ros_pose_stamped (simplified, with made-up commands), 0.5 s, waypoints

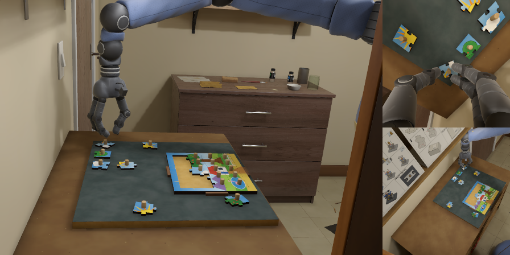R 916 -311 79, 0 1 -100, 81 59 0, 22, tips 0 -24 177, 15 21 178, -15 22 178. Base. Camera 784 990 510, -10 -95 -30, -99 8 7
pose: {position: {x: 0.9164, y: -0.3105, z: 0.0793}, orientation: {x: -0.454, y: -0.891, z: -0.005, w: 0.004}}
gripper: {position: 0.0223}
thumb: {thumb_x: 0.0000, thumb_y: -0.0236, thumb_z: 0.1769}
index: {index_x: 0.0152, index_y: 0.0210, index_z: 0.1778}
middle: {middle_x: -0.0152, middle_y: 0.0216, middle_z: 0.1782}
base: {forward: 0.0000, left: 0.0000, turn_left: 0.000}

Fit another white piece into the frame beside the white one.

pose: {position: {x: 0.9340, y: -0.3220, z: 0.0705}, orientation: {x: -0.505, y: -0.863, z: -0.002, w: 0.000}}
gripper: {position: 0.0226}
thumb: {thumb_x: 0.0000, thumb_y: -0.0234, thumb_z: 0.1769}
index: {index_x: 0.0152, index_y: 0.0217, index_z: 0.1782}
middle: {middle_x: -0.0152, middle_y: 0.0219, middle_z: 0.1780}
